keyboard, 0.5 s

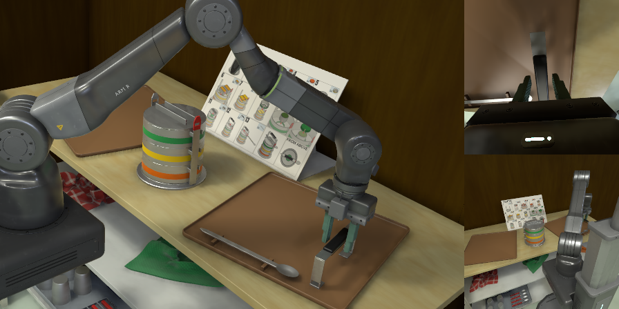R 292 716 1048, 0 100 0, 82 0 -57, 40. Base. Camera 1552, 5 46 89, 100 -10 0

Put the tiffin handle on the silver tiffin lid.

> d1 x31
